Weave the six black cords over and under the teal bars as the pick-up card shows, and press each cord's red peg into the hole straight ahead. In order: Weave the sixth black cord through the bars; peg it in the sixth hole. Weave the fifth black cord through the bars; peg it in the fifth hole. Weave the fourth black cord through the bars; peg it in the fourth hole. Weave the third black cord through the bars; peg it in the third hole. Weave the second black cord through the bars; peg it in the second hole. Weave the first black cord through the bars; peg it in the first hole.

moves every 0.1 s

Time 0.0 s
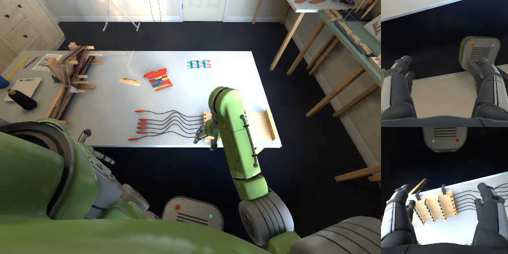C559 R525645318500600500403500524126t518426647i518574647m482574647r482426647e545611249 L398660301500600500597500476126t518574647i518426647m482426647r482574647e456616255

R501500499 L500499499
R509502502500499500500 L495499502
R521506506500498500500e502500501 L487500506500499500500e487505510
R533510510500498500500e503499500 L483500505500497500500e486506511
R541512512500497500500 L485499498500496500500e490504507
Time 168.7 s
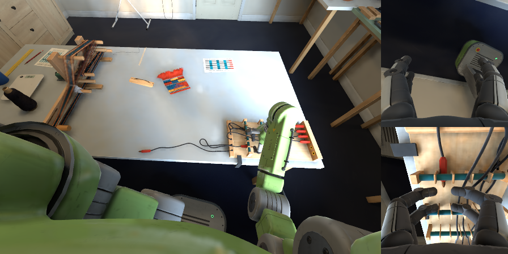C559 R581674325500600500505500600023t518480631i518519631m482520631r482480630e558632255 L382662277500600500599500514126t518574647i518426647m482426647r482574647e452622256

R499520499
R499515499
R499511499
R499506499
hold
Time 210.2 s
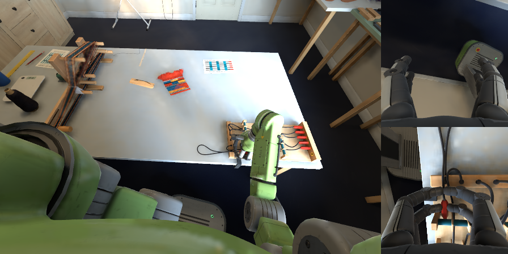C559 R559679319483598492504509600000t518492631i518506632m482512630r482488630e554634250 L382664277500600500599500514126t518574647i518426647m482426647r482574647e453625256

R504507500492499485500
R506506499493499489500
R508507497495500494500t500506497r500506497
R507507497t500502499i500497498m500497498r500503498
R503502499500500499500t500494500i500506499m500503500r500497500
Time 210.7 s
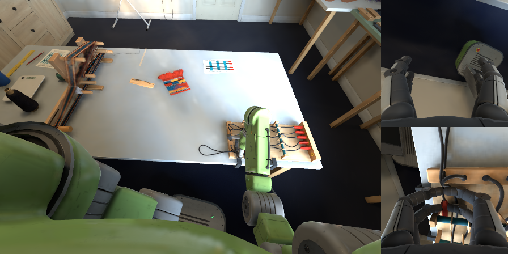C559 R562682319498598482506518598000t518492631i518506631m482512630r482488630e553631254 L382664277500600500599500514126t518574647i518426647m482426647r482574647e453625256

Rt500489499i500513499m500507500r500493500
Rt500489500i500514500m500508500r500493500
Ri500510501m500508501
Ri500506501e500494501
R501500500m500501500
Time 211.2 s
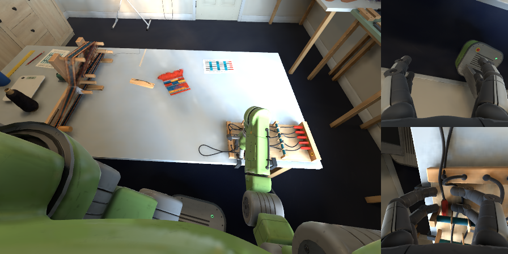C559 R562681319499598483506517598022t518480631i518519630m482521631r482481630e553631254 L382664277500600500599500514126t518574647i518426647m482426647r482574647e453625256

R500499499501500500500i500503500m500499500
R498491499505500500500i500503501
R497481499510500500500
R499475499511500499500i500499500
R503476498509500499500
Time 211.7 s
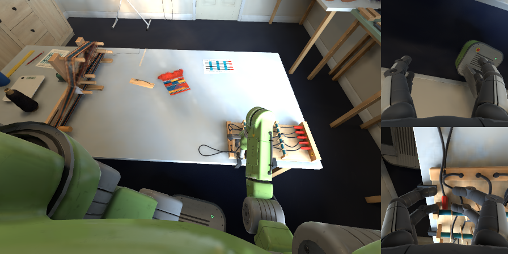C559 R562675319500600494506506600025t518480631i518521631m482520631r482480630e553632249 L382664277500600500599500514126t518574647i518426647m482426647r482574647e453625256

R510482498506500500500
R518489498503500500500
R530496498501500500500
R538500498
R536501498
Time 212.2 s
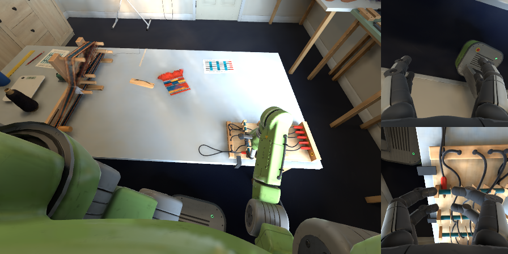C559 R573670318500600500506500600024t518480631i518520631m482520630r482480630e555631248 L382664277500600500599500514126t518574647i518426647m482426647r482574647e453625256

R528501498
R516500499
R506500499
hold
hold
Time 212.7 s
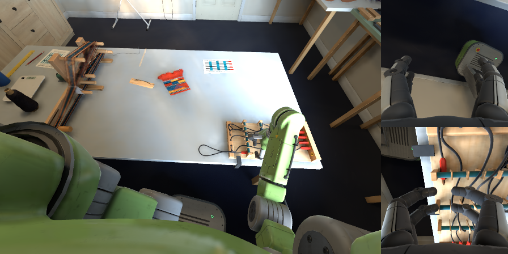C559 R581670318500600500506500600024t518480631i518520631m482520630r482480630e556630249 L382664277500600500599500514126t518574647i518426647m482426647r482574647e452625256

R501511499500499500500e499502497
R502523499501498500500e499506495
R502525499
R501519499500499500500
R501514499
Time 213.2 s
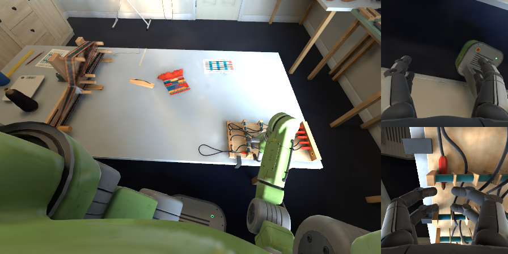C559 R582679318500600500504500600024t518480631i518520631m482520631r482480630e556633247 L382664277500600500599500514126t518574647i518426647m482426647r482574647e452624256

R500511499
R500506500
hold
hold
Rt500503500i500497500m500498501r500502501
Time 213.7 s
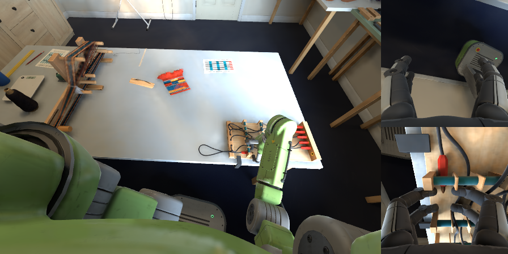C559 R582682318500600500504500600024t518480631i518520631m482519630r482480630e556634247 L382664277500600500599500514126t518574647i518426647m482426647r482574647e452624256

Rt500505500i500495500m500496500r500505500
Ri500495500
Rt500504500i500495500m500495500r500505500
Rt500503500i500495500m500496501r500505500
Rt500503500i500495500m500496501r500505500
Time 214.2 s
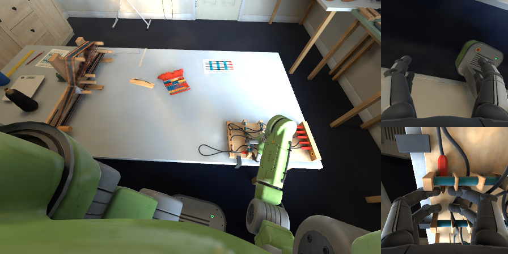C559 R582682318500600500503500600010t518487631i518513631m482514630r482487631e556634247 L382664277500600500599500514126t518574647i518426647m482426647r482574647e452624256

Rt500503500i500495500m500496501r500505500
Rt500503500i500495500m500495500r500505500
Rt500504500i500495500m500495500r500505500
Rt500499500i500499500m500495500r500505500
Rm500496501r500505500
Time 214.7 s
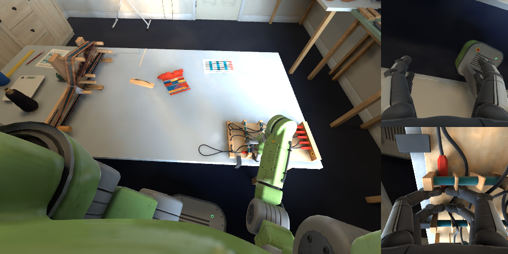C559 R582682318500600500503500600004t518489631i518509631m482508630r482494631e556634247 L382664277500600500599500514126t518574647i518426647m482426647r482574647e452624256

Ri500500499m500496500r500505500
Rm500495500r500506499
hold
R500501498500500500500m500494500
Rr500505498
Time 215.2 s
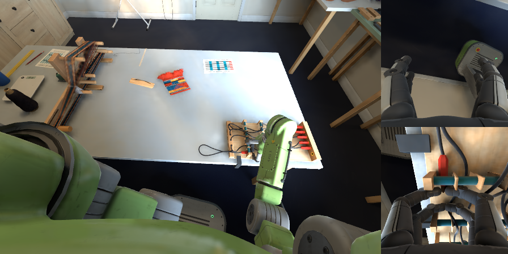C559 R582682318500600500503500600005t518488631i518509631m482507632r482495633e556634247 L382664277500600500599500514126t518574647i518426647m482426647r482574647e453624256

Rm500493499
Rt500502499i500499499m500497498r500504497
Rt500504498i500495498m500494496r500508495
Rt500505497i500493496m500492494r500510493
Rt500504499i500495498m500492496r500509495
Rt500504498i500494497m500492496r500509494
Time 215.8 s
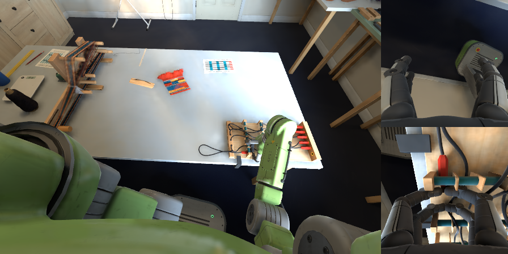C559 R582682318500600500503500600002t518489630i518508630m482507631r482496632e556634247 L382664277500600500599500514126t518574647i518426647m482426647r482574647e452624256

hold
hold
R501496499500501496500
R502491499500502491500
R503488499500502486500
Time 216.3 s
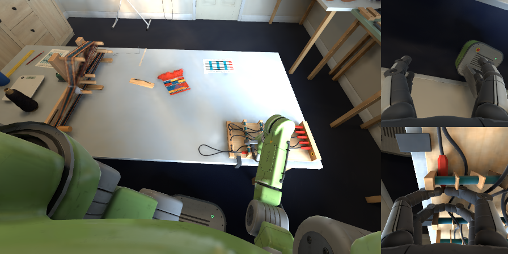C559 R582680318506600500505500600002t518490630i518508630m482507631r482496632e555633246 L382664277500600500599500514126t518574647i518426647m482426647r482574647e452624256

R502488499499501483500
R502489499499500481500
R502489500499500481500
R504490500499500482500
R506489500500500483500
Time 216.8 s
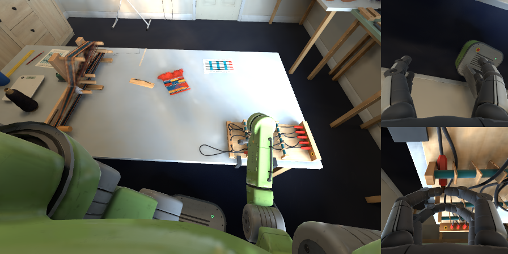C559 R585674318538593498506500600002t518490630i518508630m482507631r482496632e552633245 L382664277500600500599500514126t518574647i518426647m482426647r482574647e453624256

R512488499500500488500
R517487499499499495500
R517491502498493505500
R514495507497485513500
R514497512496477521500
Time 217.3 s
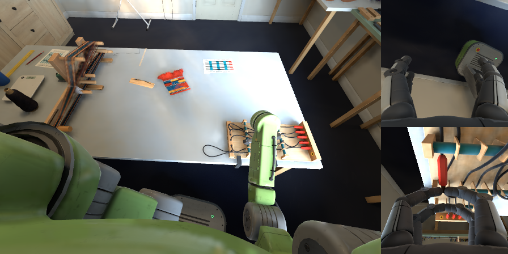C559 R592670319539592500495502600002t518490630i518508630m482507631r482496632e553632246 L382664277500600500599500514126t518574647i518426647m482426647r482574647e453624256

R514498516494471526500
R512497518493466525500
R509498519494463520500
R505499518496460512500
R500499516498457506500
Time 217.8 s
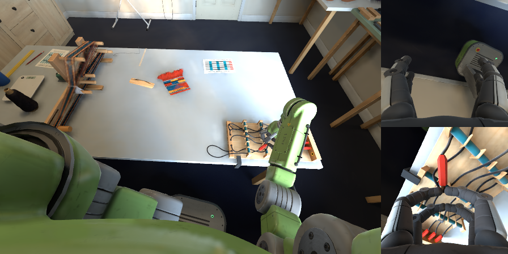C559 R596669328502600500438501578002t518490630i518508630m482507631r482496632e563624260 L382664277500600500599500514126t518574647i518426647m482426647r482574647e452624256

R496499513499456502500
R494498511500456500500
R493499507501456500500
R491500504501456500500
R490500499500456500500
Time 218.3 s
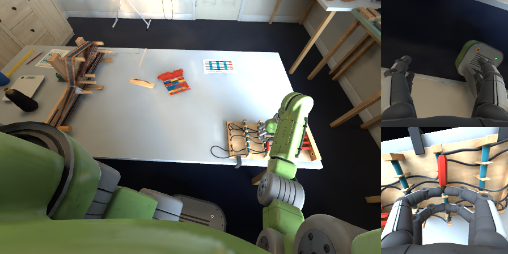C559 R593669334500600500400500510002t518490630i518508630m482507631r482496632e564620264 L382664277500600500599500514126t518574647i518426647m482426647r482574647e452624256

R491499496500457499500e495492494 Le500501500
R492499492500457500500
R493499488501456500500
R496500484501456501500
R498499482502457504500
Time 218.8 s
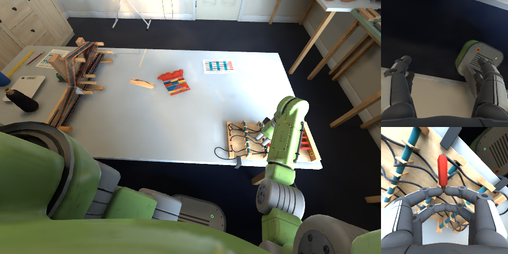C559 R589670329500600501423500436002t518490630i518508630m482507631r482496632e561618258 L382665277500600500599500514126t518574647i518426647m482426647r482574647e452625256

R502497481504461509500
R506495481506465514500
R508494481507468518500
R509494483507471520500
R509495486506476519500
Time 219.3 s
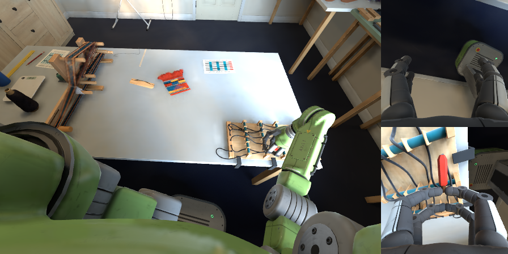C559 R591668320473596504476498403002t518490630i518508630m482507631r482496632e565614254 L382665277500600500599500514126t518574647i518426647m482426647r482574647e452625256

R507496489505482515500
R504497493503489509500
hold
hold
R499499499500499500500
